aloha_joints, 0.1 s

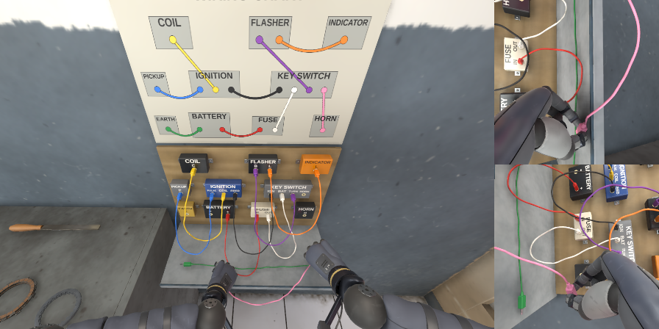R joints 18 60 -64 130 -19 -59 33, 439 -224 140, 53 -39 -76, 71 69 14, 0, tips 17 40 124, 15 61 127, 6 46 63, -11 43 56, -22 42 51. L joints 27 30 -84 103 -24 -71 37, 436 97 14, 43 47 -77, -74 67 -1, 0, tips 15 -37 123, 16 -59 126, 7 -44 67, -10 -40 59, -21 -39 54. Torso joints 818. Base. Head 0 39. Camera 136 -1 741, 78 -1 -62, -1 -100 0
[0.465, 0.524, -1.463, 1.799, -0.414, -1.234, 0.644, 0.00, 0.015, -0.037, 0.123, 0.016, -0.059, 0.126, 0.007, -0.044, 0.067, -0.010, -0.040, 0.059, -0.021, -0.039, 0.054, 0.312, 1.040, -1.123, 2.263, -0.334, -1.030, 0.581, 0.00, 0.017, 0.040, 0.124, 0.015, 0.061, 0.127, 0.006, 0.046, 0.063, -0.011, 0.043, 0.056, -0.022, 0.042, 0.051, 0.818, 0.000, 0.000, 0.000, -0.008, 0.672]

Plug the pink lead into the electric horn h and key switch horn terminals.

[0.466, 0.532, -1.461, 1.823, -0.402, -1.250, 0.631, 0.00, 0.017, -0.048, 0.120, 0.018, -0.045, 0.120, 0.006, -0.044, 0.065, -0.010, -0.041, 0.058, -0.021, -0.040, 0.052, 0.313, 1.041, -1.122, 2.265, -0.333, -1.031, 0.580, 0.00, 0.018, 0.056, 0.117, 0.018, 0.042, 0.120, 0.006, 0.046, 0.063, -0.011, 0.043, 0.055, -0.021, 0.042, 0.051, 0.818, 0.000, 0.000, 0.000, -0.008, 0.673]
